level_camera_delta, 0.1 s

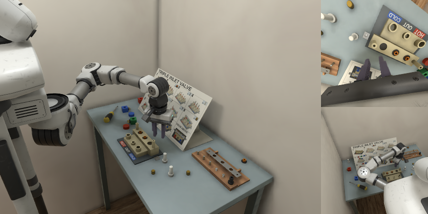R 1 565 820, 3 100 8, -94 0 34, 26. Base. Camera 646, 1 47 88, 100 -1 0

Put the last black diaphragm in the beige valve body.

R546497483505513498500 B500500500
